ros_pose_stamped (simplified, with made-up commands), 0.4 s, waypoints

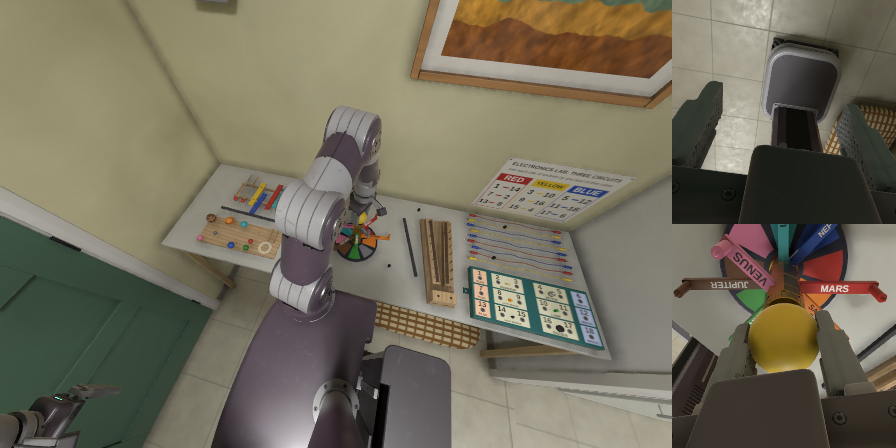R -4 -552 211, 1 0 -100, -45 -89 0, 49. L 424 160 312, 0 0 -100, 0 -100 0, 94. Base. Head -75 58. Camera -38 -67 923, 14 -51 -85, -97 -26 0
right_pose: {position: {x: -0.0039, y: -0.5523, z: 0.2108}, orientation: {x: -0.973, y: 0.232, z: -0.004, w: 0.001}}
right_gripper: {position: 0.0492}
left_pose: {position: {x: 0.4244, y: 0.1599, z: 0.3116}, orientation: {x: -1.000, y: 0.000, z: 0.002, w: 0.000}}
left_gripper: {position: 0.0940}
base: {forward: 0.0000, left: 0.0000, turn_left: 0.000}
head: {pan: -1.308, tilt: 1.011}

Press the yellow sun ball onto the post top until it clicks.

right_pose: {position: {x: -0.0057, y: -0.5507, z: 0.2078}, orientation: {x: -0.973, y: 0.232, z: 0.001, w: -0.002}}
right_gripper: {position: 0.0400}
left_pose: {position: {x: 0.4234, y: 0.1590, z: 0.3122}, orientation: {x: -1.000, y: 0.000, z: 0.001, w: 0.001}}
base: {forward: -0.0002, left: 0.0000, turn_left: -0.001}
